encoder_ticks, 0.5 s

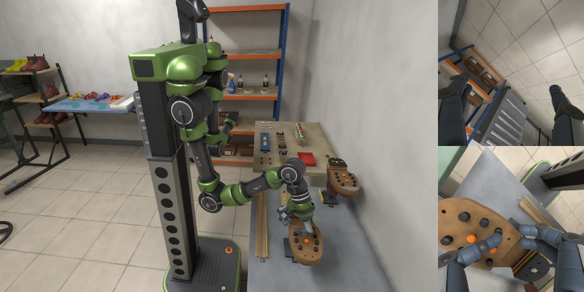R joints 14 5 126 -14 -104 -157, 446 -324 1030, -13 13 -98, -72 67 18, 24, tips 0 -22 129, 12 20 130, -12 20 131. L joints 79 -14 117 -28 -108 -33, 83 564 885, -2 48 -88, -70 -63 -33, 126, tips 0 75 145, 12 -74 147, -12 -74 147. Torso joints 698. Base. Camera 306 -954 1703, -16 86 -48, 99 16 -3
2204,2102,3478,1884,867,259,24,0,-22,129,12,20,130,-12,20,131,2946,1885,3377,1730,815,1668,126,0,75,145,12,-74,147,-12,-74,147,698,0,0,2048

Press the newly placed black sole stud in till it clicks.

2217,2104,3435,1909,874,263,25,0,-22,130,12,19,130,-12,20,130,2945,1884,3377,1730,814,1669,126,0,75,145,12,-74,147,-12,-74,147,698,0,0,2048
